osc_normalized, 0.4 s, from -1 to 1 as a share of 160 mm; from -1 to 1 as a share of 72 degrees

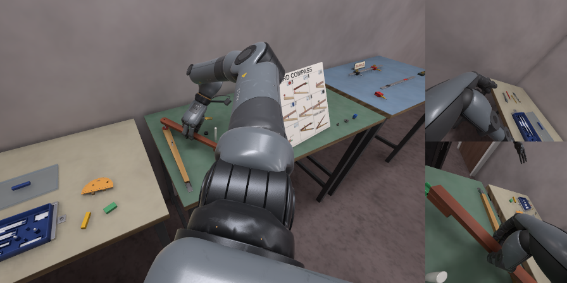R 320 -671 58, 19 -6 -98, 31 95 1, 19, tips 17 30 123, 25 65 125, 6 65 124, -14 43 56. L 448 151 197, 53 -80 -30, -82 -57 7, 96, tips 17 13 122, 29 -106 123, 6 -107 125, -18 -107 121. Base. Head -74 42. Camera 73 -81 582, 20 -72 -66, -96 -27 0

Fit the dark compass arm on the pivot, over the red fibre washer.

[-0.001, 0.003, -0.050, 0.000, 0.000, 0.000, 0.91, 0.000, 0.000, 0.000, 0.000, 0.000, 0.000, 0.000, 0.000, 0.000, 0.000, 0.000, 0.000, 0.000, 0.000, 0.000, 0.000, 0.000, 0.000, -1.00, 0.000, 0.000, 0.000, 0.000, 0.000, 0.000, 0.000, 0.000, 0.000, 0.000, 0.000, 0.000, 0.000, 0.000, 0.000, 0.000, 0.000]
